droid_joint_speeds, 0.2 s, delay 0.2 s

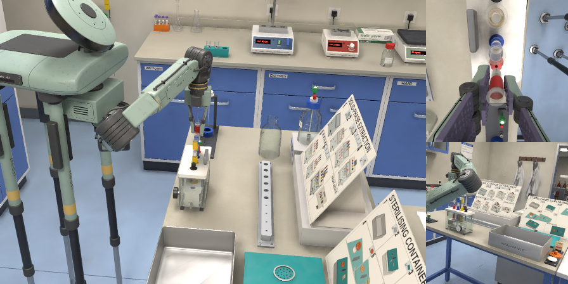R joints 63 117 -51 119 134 -106 150, 519 49 242, 0 0 -100, -98 -21 0, 17. Torso joints 612. Base. Camera 992 -1361 1026, -25 84 -49, 95 30 3

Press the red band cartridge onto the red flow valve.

[0.01, -0.06, -0.06, 0.10, -0.06, 0.06, 0.02, 0.93, 0.000, 0.000, 0.000, 0.00]
